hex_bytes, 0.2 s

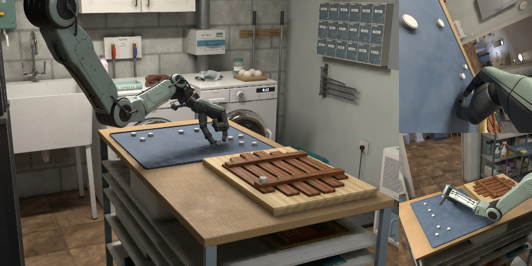R 71 540 1873, 25 86 -45, 91 -5 42, 17, tips 20 31 149, 20 82 150, 8 52 89, -13 48 79. Base. Camera 568, 0 27 96, 100 0 0

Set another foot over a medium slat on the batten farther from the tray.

7E67FC8098109C7807D8A800800800800800800800800800800800800800800800
